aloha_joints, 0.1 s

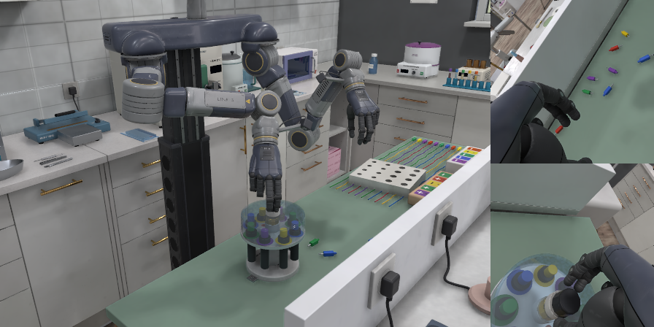R joints 22 89 -99 91 54 -93 108, 538 -114 187, -1 0 -100, 80 -60 0, 39, tips 15 20 124, 23 74 125, 6 74 125, -10 40 66, -21 39 60. L joints 29 36 -6 112 31 -115 -22, 462 281 247, 0 0 -100, -94 35 0, 46, tips 15 -16 125, 24 -77 126, 6 -77 126, -10 -40 66, -21 -39 60. Torso joints 704. Base. Camera 1278 -729 677, -75 54 -38, 59 80 -2
[0.505, 0.633, -0.103, 1.955, 0.543, -2.007, -0.380, 0.48, 0.015, -0.016, 0.125, 0.024, -0.077, 0.126, 0.006, -0.077, 0.126, -0.010, -0.040, 0.066, -0.021, -0.039, 0.060, 0.388, 1.554, -1.729, 1.594, 0.938, -1.617, 1.892, 0.41, 0.015, 0.020, 0.124, 0.023, 0.074, 0.125, 0.006, 0.074, 0.125, -0.010, 0.040, 0.066, -0.021, 0.039, 0.060, 0.704, 0.000, 0.000, 0.000]

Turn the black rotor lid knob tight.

[0.504, 0.636, -0.103, 1.954, 0.544, -2.009, -0.378, 0.49, 0.015, -0.016, 0.125, 0.024, -0.077, 0.126, 0.006, -0.077, 0.126, -0.010, -0.040, 0.065, -0.021, -0.039, 0.060, 0.560, 1.568, -1.746, 1.725, 0.883, -1.313, 1.518, 0.41, 0.015, 0.020, 0.124, 0.023, 0.074, 0.125, 0.006, 0.075, 0.125, -0.010, 0.040, 0.066, -0.021, 0.039, 0.060, 0.702, 0.000, 0.000, 0.000]
